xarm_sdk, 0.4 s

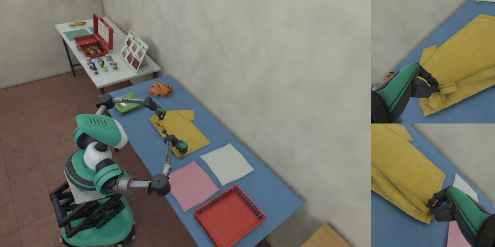R 643 -151 45, -1 -1 -100, 100 1 -1, 0, tips 16 51 120, 28 53 124, 4 55 125, -12 50 122, -28 52 109. L 667 165 96, -1 1 -100, -100 -1 1, 0, tips 15 -41 125, 22 -52 126, 8 -52 126, -12 -47 122, -27 -48 109. Base. Camera -16 -1019 1395, 44 56 -70, 83 -56 7
right.set_servo_cartesian([642.8, -150.8, 44.7, -179.3, 0.8, 90.6])
right.set_gripper_position(0)
right.move_thumb(16.2, 50.6, 120.3)
right.move_index(27.7, 53.3, 124.4)
right.move_middle(3.9, 55.4, 125.3)
right.move_ring(-12.4, 49.8, 121.8)
right.move_little(-27.6, 51.9, 109.2)
left.set_servo_cartesian([667.4, 164.5, 95.5, 179.3, 0.7, -89.7])
left.set_gripper_position(0)
left.move_thumb(14.7, -41.4, 124.8)
left.move_index(21.8, -51.8, 126.1)
left.move_middle(8.3, -52.0, 125.9)
left.move_ring(-12.5, -47.3, 121.9)
left.move_little(-27.1, -48.4, 109.4)
base.move(0.0, 0.0, 0.0)

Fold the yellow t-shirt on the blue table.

right.set_servo_cartesian([658.5, -151.4, 39.5, -179.4, 0.8, 90.6])
right.move_thumb(20.5, 76.0, 104.8)
right.move_index(19.4, 37.1, 116.4)
right.move_middle(4.3, 44.4, 120.1)
right.move_ring(-12.4, 49.7, 121.8)
right.move_little(-27.4, 52.8, 109.2)
left.set_servo_cartesian([705.6, 164.5, 77.7, 179.5, 0.6, -89.6])
left.move_thumb(20.7, -82.3, 101.1)
left.move_index(18.7, -27.5, 114.0)
left.move_middle(5.3, -39.4, 118.7)
left.move_ring(-12.5, -47.2, 121.9)
base.move(-0.1, -0.2, 0.0)
